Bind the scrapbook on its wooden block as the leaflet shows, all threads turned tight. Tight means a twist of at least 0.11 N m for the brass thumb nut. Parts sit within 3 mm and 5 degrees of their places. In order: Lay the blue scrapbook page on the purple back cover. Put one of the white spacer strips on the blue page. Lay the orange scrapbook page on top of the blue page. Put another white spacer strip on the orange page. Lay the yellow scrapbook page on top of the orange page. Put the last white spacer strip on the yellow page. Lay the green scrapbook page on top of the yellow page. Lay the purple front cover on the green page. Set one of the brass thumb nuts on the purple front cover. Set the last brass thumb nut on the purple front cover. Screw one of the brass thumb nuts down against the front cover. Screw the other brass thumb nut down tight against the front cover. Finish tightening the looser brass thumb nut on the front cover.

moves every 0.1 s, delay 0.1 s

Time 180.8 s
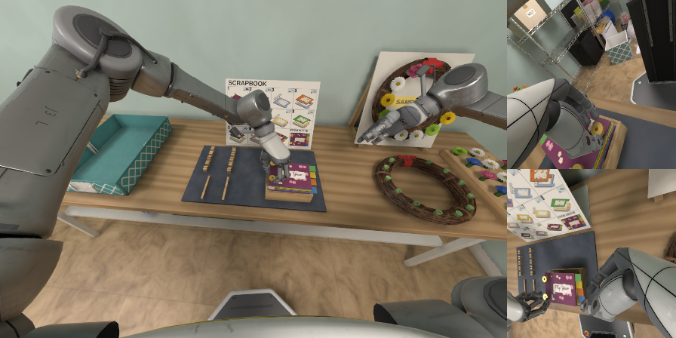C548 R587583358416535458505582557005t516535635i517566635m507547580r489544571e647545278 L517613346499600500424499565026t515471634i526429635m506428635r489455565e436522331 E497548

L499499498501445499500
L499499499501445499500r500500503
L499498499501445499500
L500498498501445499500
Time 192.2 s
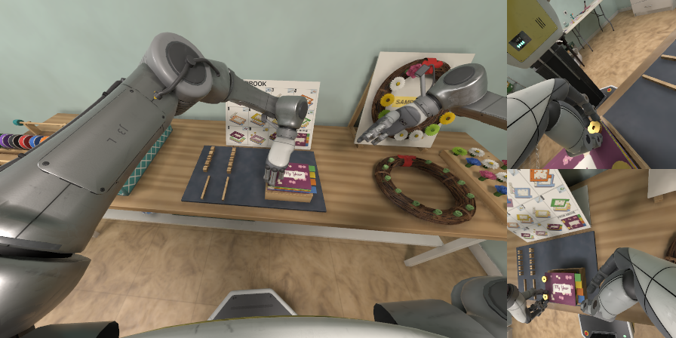C548 R587583358416535458505582557005t516535635i517566635m507547580r489544571e646545278 L516617346500600500534500594017t516468634i525435635m506435635r489453560e465529329 E497548

L498496500500489499500
L498494500501480499500t500501500
L499493499501466500500t500501500i500499500m500500499
L499493499500452499500t500503500i500497500m500499499
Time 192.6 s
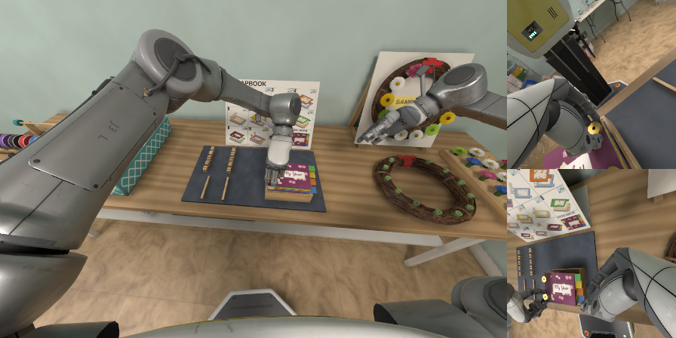C548 R587583358416535458505582557005t516535635i517566635m507547580r489544571e646545278 L516615346500600500512500599021t515469634i525433635m506432635r489453560e460528330 E497548

L499494499500446499500t500502500
L499495499500445499500t500501500i500496500m500496500r500502504
L500496498500444499500m501497501r500501505
L500497498500444498500r500501506e457482493
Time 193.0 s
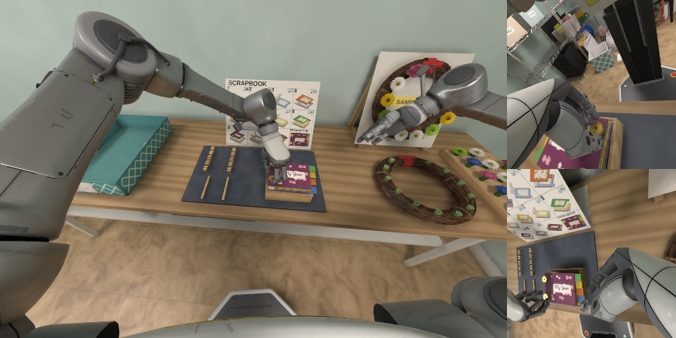C548 R587583358416535458505582557005t516535635i517566635m507547580r489544571e647545278 L516614346499600501439499579026t515471634i525429635m506430634r489454562e441523331 E497548

L500498498500444498500m501499501r500501506
L500498498500444498500
L500498499500445499500r500502504
L499498499501445499500
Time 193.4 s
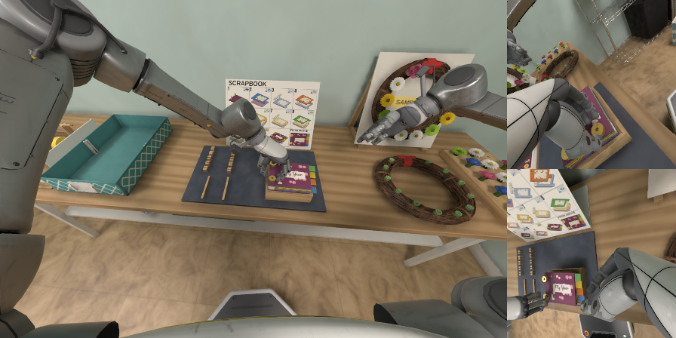C548 R587583358416535458505582557005t516535635i517566635m507547580r489544571e647545278 L517614346499600500400500509027t515471634i525428635m507428636r489455569e427514327 E497548

L500498498501444499500
L500499498501444499500r500500501
L499499499501445500500
L499499500501445500500e549484492
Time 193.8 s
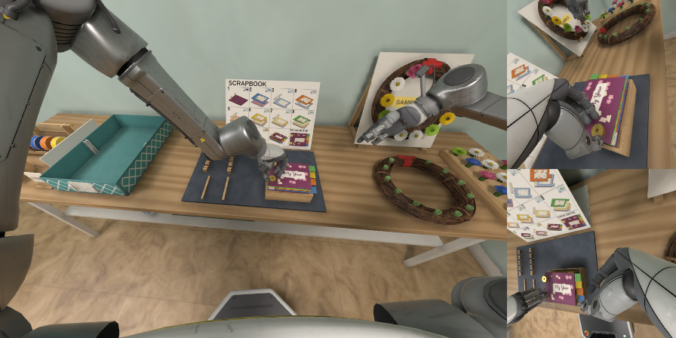C548 R587583358416535458505582557005t516535635i517566635m507547580r489544571e647545278 L517613346501600499425500434027t515471634i525428635m507428636r489457571e434501323 E497548

L499500500501444501500e546496496
L498501499501444501500e543506499
L497503498501444502500e545511500
L498505498501445502500
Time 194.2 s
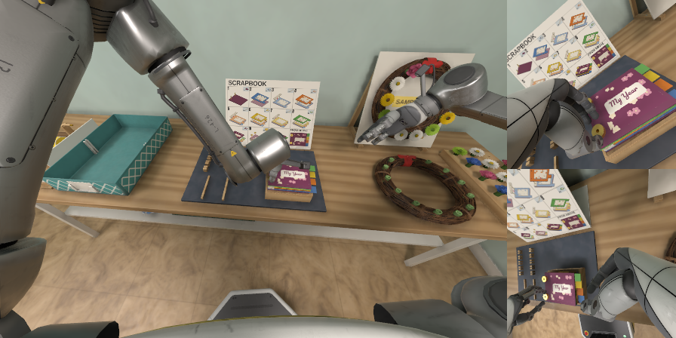C548 R587583358416535458505582557005t516535635i517566635m507547580r489544571e646545278 L517613347502600500498500400027t515471634i525428635m507428636r489457571e451498321 E497548

L500507498501445501500e540523503
L500506498500448501500e531528505
L499504497500467501500
hold
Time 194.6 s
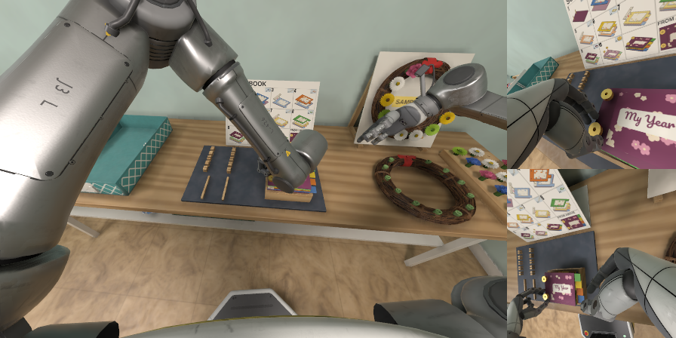C548 R587583358416535458505582557005t516535635i517566635m507547580r489544571e646545278 L516616347501600500566499425027t515471634i525428635m507428636r489457571e466506322 E497548

L499499498500498501500
L499499498
hold
Li500502500m500502500
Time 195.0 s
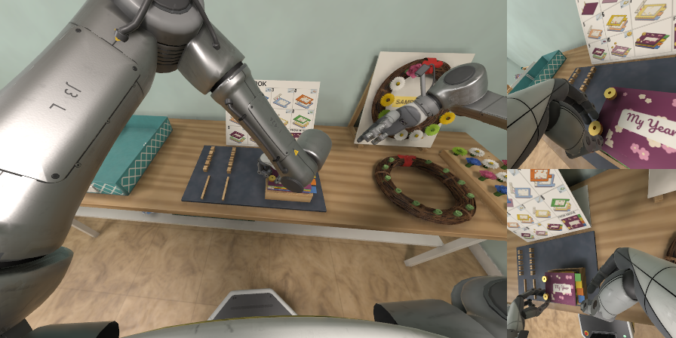C548 R587583358416535458505582557005t516535635i517566635m507547580r489544571e646545278 L517616346500600500570500428027t515471634i525428635m507428636r489457571e468507322 E497548

L499500500t501497501i500505500m500506500
L499500500
L499500499500501500500t501496501i500505500m500506500
L499499499500503500500t500500499i500505500m500501500
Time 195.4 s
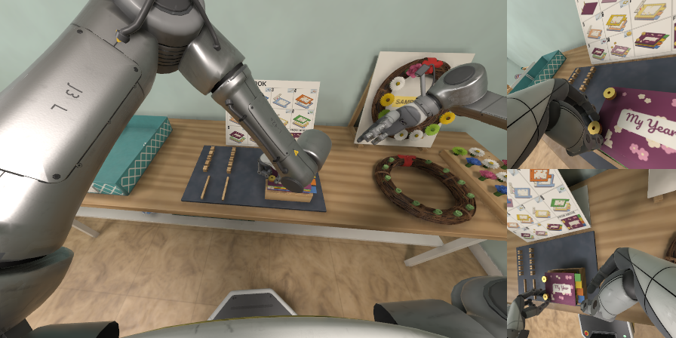C548 R587583358416535458505582557005t516535635i517566635m507547580r489544571e646545278 L517616346500600500570500428021t515470635i525432635m507433636r489457571e468507322 E497548

L499500499500508500500t500500499i500505500
L499500499500516500500t501492498i500502499m499504498
L499499499500532499500t502484497i499504498m499507497r500500497
L500499499500547499500t502478494i499507497m499510496e468494505
